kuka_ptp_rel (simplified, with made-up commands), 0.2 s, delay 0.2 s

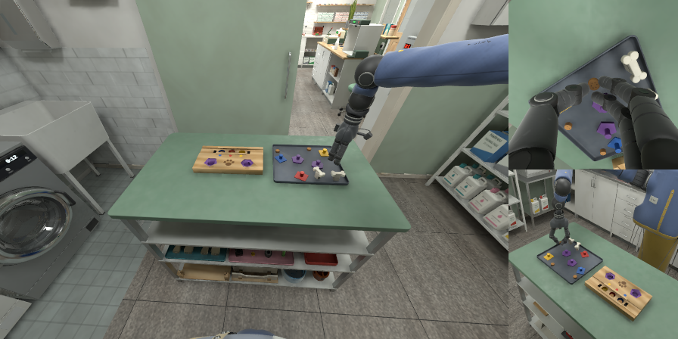R joints 120 44 -125 101 -71 18 -1, 785 -332 65, 1 2 -100, -82 58 0, 8, tips 0 -18 176, 15 18 178, -15 7 177. Torso joints 593. Base. Camera 141 -1 556, 74 4 -67, 6 -100 0

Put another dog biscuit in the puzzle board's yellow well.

PTP_REL {A1 -1.44, A2 -1.34, A3 3.41, A4 0.38, A5 0.76, A6 -0.58, A7 10.58}
GRIP(0.0)
